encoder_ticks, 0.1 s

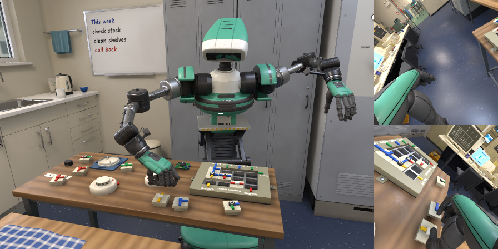R joints 89 48 -88 57 126 -67 -75, 611 -287 859, 1 5 -100, 30 95 5, 18, tips 17 24 106, 17 69 108, 7 43 75, -10 41 66, -21 39 60. L joints 67 123 -48 133 99 -53 20, 374 401 1035, 0 1 -100, -100 1 0, 96, tips 15 12 123, 21 -106 124, 4 -106 125, -13 -107 122, -28 -104 102. Torso joints 221. Base. Camera 1335 -193 1287, -96 -1 -28, 0 100 -3
3055,2597,1045,2693,3483,1283,1195,18,17,24,106,17,69,108,7,43,75,-10,41,66,-21,39,60,2806,3444,1499,3559,3177,1443,2272,96,15,12,123,21,-106,124,4,-106,125,-13,-107,122,-28,-104,102,221,0,0,2048

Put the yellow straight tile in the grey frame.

3052,2569,1054,2625,3491,1231,1131,18,17,23,106,17,70,108,7,43,75,-10,41,66,-21,39,59,2807,3445,1498,3559,3179,1443,2272,96,15,12,123,21,-106,124,4,-106,125,-13,-107,122,-28,-104,102,221,0,0,2048
